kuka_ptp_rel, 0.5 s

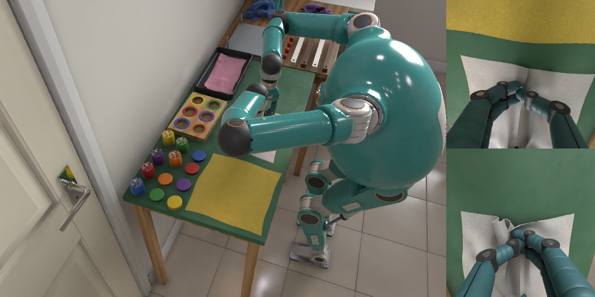R joints 96 39 -70 122 78 -94 -78, 355 -15 16, 0 1 -100, -100 -1 0, 0, tips 0 2 142, 12 -5 144, -12 -5 144. L joints 111 67 -93 134 -96 72 92, 361 144 15, -1 -1 -100, 100 0 -1, 0, tips 0 1 139, 12 -8 144, -12 -6 144. Torso joints 387. Base. Camera 181 1010 1009, 21 -62 -76, -94 -33 1

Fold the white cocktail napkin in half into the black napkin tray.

R: PTP_REL {A1 0.63, A2 0.02, A3 0.67, A4 -0.29, A5 1.41, A6 -0.52, A7 -0.15}
R: GRIP(61.0)
R: SET_thumb({thumb_x 0.0, thumb_y -62.7, thumb_z 19.2})
R: SET_index({index_x 0.0, index_y 59.4, index_z 13.8})
R: SET_middle({middle_x 0.0, middle_y 63.5, middle_z 13.8})
L: PTP_REL {A1 -0.05, A2 -0.16, A3 -0.14, A4 0.32, A5 -0.77, A6 0.14, A7 0.68}
L: GRIP(59.5)
L: SET_thumb({thumb_x 0.0, thumb_y 53.9, thumb_z 16.1})
L: SET_index({index_x 0.0, index_y -50.8, index_z 10.4})
L: SET_middle({middle_x 0.0, middle_y -51.0, middle_z 10.8})
